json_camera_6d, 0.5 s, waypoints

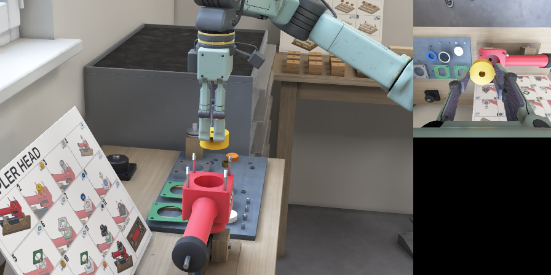R 14 -21 1167, -2 94 35, -15 34 -93, 49. Base. Camera 628, 3 -94 -34
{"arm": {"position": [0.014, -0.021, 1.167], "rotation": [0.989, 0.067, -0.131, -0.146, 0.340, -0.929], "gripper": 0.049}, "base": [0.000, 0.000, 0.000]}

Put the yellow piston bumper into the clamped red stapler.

{"arm": {"position": [0.005, 0.034, 1.156], "rotation": [0.989, 0.077, -0.129, -0.147, 0.333, -0.932], "gripper": 0.040}, "base": [0.000, 0.000, 0.000]}
